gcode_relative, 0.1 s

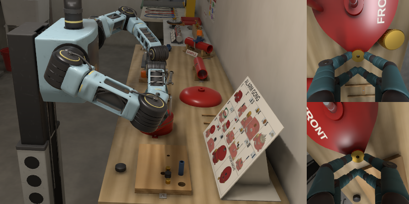R 339 28 78, 0 0 -100, 91 -42 0, 19, tips 18 -18 130, 19 18 131, -19 5 126, -19 -5 126. L 349 249 78, 0 0 -100, -100 8 0, 20, tips 18 18 130, 19 -18 131, -19 -5 126, -19 5 126. Base. Camera 341 -1209 733, 0 91 -41, 100 2 4

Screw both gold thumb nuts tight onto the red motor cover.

T1 G91 G1 X-2.3 Y3.5 Z0.0 A0.0 B0.1 C-11.8 S4.3
T2 G91 G1 X3.4 Y-2.3 Z-0.1 A0.0 B0.0 C-11.6 S4.6
